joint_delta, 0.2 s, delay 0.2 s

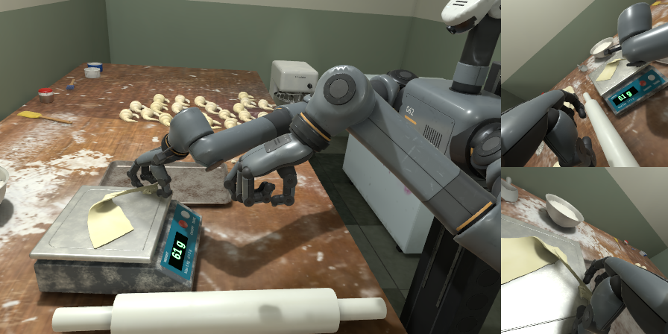R joints 88 -3 -70 18 45 -77 83, 772 -14 115, 3 -2 -100, 77 -64 4, 24, tips 17 18 108, 26 74 109, 6 44 75, -13 40 67. L joints 37 73 -13 124 65 -91 46, 558 281 262, 0 0 -100, -100 0 0, 20, tips 17 -21 108, 26 -71 109, 6 -44 75, -13 -40 66. Torso joints 627. Camera 657 804 590, -13 -89 -44, -99 11 7

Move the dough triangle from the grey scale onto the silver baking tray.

R520506363501636517518499t500500500i500500500m500500500r500500500 L502500501500502499500501t500500500i500500500m500500500r500500500 T498
